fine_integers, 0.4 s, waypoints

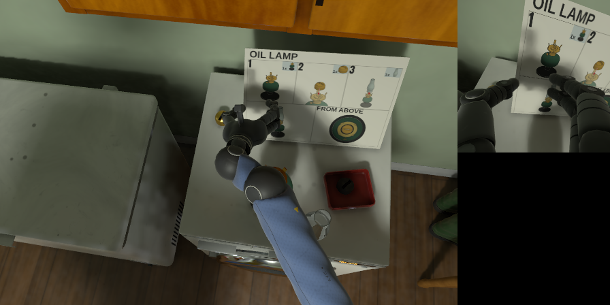R 996 -111 163, 81 4 -58, 18 -97 19, 56, tips 0 -40 177, 15 39 178, -15 39 178. Camera 541 -243 1113, 31 16 -94, 30 -95 -6
99643,-11053,16250,26973,3734,13878,5625,0,-4012,17676,1517,3864,17822,-1517,3862,17796

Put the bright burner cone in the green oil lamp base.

97476,-1681,14152,25891,835,13869,5602,0,-3977,17680,1517,3819,17820,-1517,3797,17794
